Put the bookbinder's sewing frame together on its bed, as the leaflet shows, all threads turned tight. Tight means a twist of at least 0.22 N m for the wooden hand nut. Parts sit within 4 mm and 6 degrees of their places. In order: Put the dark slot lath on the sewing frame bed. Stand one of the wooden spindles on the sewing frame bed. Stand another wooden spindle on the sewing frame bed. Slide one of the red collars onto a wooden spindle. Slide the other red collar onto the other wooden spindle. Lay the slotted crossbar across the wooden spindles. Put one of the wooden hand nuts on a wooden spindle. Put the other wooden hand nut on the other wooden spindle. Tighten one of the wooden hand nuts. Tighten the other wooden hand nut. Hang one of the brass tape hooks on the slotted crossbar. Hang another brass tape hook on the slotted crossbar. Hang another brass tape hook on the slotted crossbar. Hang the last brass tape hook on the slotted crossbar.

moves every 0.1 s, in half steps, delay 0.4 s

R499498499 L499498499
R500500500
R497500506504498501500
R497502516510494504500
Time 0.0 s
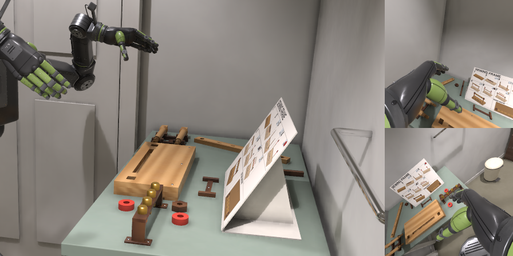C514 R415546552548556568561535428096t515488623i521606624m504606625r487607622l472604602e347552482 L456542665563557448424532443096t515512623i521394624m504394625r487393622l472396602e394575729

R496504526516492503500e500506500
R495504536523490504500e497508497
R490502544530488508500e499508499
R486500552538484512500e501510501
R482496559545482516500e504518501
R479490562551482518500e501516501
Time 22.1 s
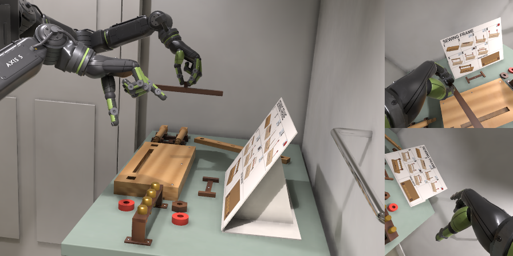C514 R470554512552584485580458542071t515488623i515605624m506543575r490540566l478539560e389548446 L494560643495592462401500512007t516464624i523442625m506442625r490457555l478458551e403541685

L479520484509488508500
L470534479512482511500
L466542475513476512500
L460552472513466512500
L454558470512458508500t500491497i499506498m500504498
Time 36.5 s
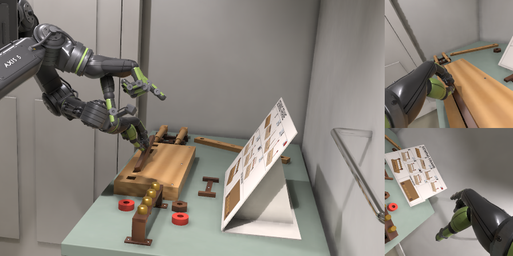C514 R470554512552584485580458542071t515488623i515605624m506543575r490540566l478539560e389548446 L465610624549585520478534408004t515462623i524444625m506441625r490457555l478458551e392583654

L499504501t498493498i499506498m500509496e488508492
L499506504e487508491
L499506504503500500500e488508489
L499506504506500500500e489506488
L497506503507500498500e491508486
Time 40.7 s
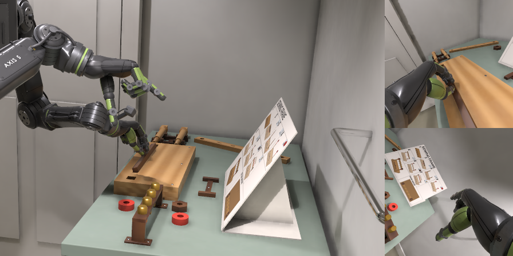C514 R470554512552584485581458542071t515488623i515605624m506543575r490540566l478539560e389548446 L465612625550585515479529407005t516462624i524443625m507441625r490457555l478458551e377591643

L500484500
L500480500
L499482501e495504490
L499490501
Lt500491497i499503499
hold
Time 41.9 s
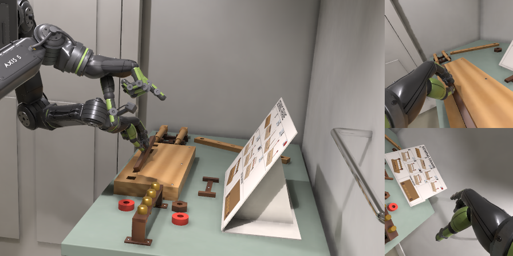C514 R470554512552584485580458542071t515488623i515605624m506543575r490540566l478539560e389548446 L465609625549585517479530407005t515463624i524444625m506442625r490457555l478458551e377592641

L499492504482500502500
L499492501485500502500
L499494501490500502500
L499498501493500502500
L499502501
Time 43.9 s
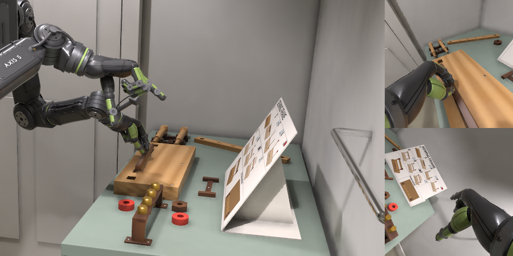C514 R470554512552584485580458542071t515488623i515605624m506543575r490540566l478539560e389548446 L465612625547588499479511403005t515464624i524445625m506443624r490457555l478458551e374592641

L499498501500500500500
Lt499491497
hold
hold
hold
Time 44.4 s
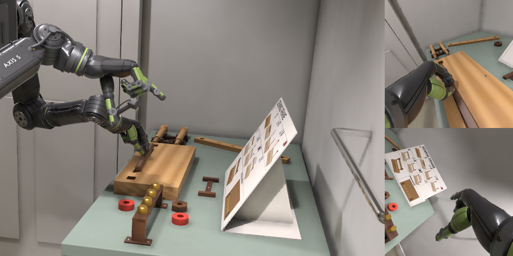C514 R470554511552584485580458542071t515488623i515605624m506543575r490540566l478539560e389548446 L465612625548588504479516404004t515462623i524444625m505443624r490457555l478458551e374592641

hold
L499490501501500501500
L499482501
L500480500
L499482501
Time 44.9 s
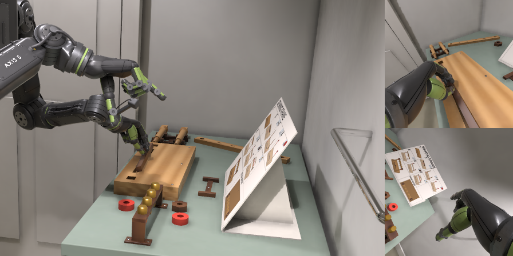C514 R470554512552584485580458542071t515488623i515605624m506543575r490540566l478539560e389548446 L465612626548588503479515403004t515463623i524444625m505443624r490457555l478458551e374592641

hold
hold
hold
L499498499501500499500
L499496499505500497500
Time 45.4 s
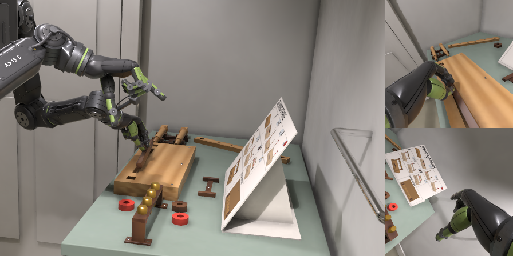C514 R470554512552584485580458542071t515488623i515605624m506543575r490540566l478539560e389548446 L465609626547588504479516404004t515463623i524444625m505443624r490457555l478458551e375592641

L499496499510500498500
L497498497514500499500
L497498495518500498500m501507497
L498498496521500495500
L498498496522500496500e496506480
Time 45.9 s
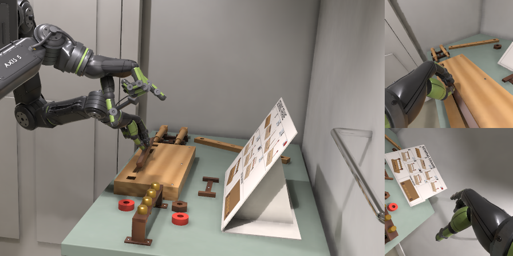C514 R470554512552584485580458542071t515488623i515605624m506543575r490540566l478539560e389548446 L465608626548587508479520404004t515463623i524444625m505443624r490457555l478458551e375592640

L497498495522500496500
L497498495521500497500e496504483
L498498496518500498500
L497500497513500498500e493504483
L497500500510500498500e489506482
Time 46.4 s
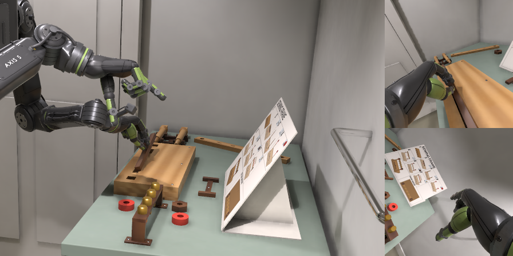C514 R470554512552584485581458542071t515488623i515605624m506543575r490540566l478539560e389548446 L465608625551583524480539410005t516463623i524444625m507442625r490457555l478458551e375593637

L497502500t497493498i499506498
L499504501503500500500
L499506501
L499508501
L499510501
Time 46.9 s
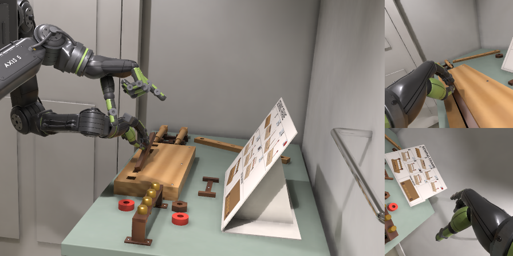C514 R470554512552584485581458542071t515488623i515605624m506543575r490540566l478539560e389548446 L465608624552579533481549415005t516462623i524442625m507441625r490457555l478458551e374594634

L499508501
L499506501
L499506501
L499506501
L499506501
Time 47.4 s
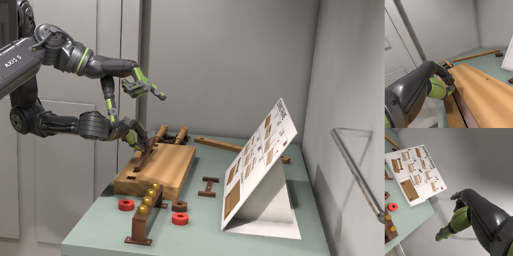C514 R470554512552584485580458542071t515488623i515605624m506543575r490540566l478539560e389548446 L465610624552579533481549415005t516461623i525442626m507441626r490457555l478458551e374594633

L500506503
L499506504503498500500t496495499i498508498m499510495
L499506504506498500500
L499506504507500498500
L499498501497500500500
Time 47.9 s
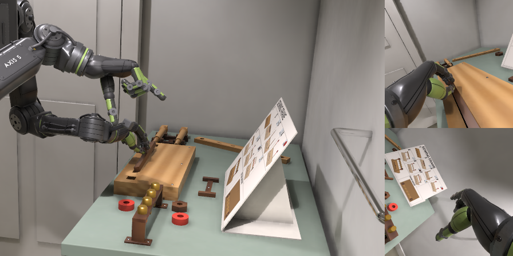C514 R470554512552584485580458542071t515488623i515605624m506543575r490540566l478539560e389548446 L465612625552579533480548415005t517461623i525442626m507440626r490457555l478458551e373594633

hold
hold
hold
hold
hold
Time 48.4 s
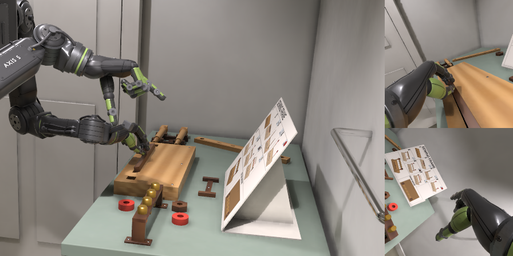C514 R470554511552584485580458542071t515488623i515605624m506543575r490540566l478539560e389548446 L465612625552579533481548415004t516461623i525442626m506441626r490457555l478458551e373594633

L499492501
L499484501
L499482501
L499486501
L499490501
hold
Lt498493497
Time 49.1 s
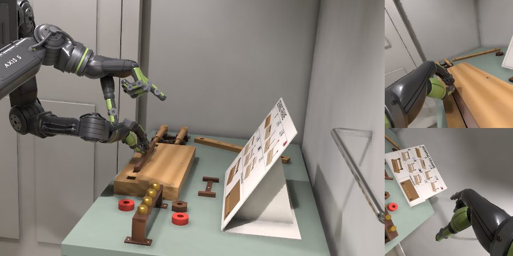C514 R470554512552584485580458542071t515488623i515605624m506543575r490540566l478539560e389548446 L465610625552579533481548415004t516461624i525443626m506441626r490457555l478458551e373594633

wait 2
L499498499503500503500
L500500497502500507500
L500502494500498508500
L498502496500496508500
L498502496502498507500
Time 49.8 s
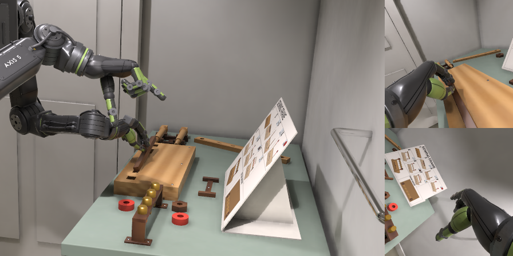C514 R470554512552584485580458542071t515488623i515605624m506543575r490540566l478539560e389548446 L465609625552579533481549415005t515463623i524444626m506442625r490457555l478458551e374594633

L500504497500498506500
L501508496499498504500
L500508497499500504500
Lt500493498i498506497
hold
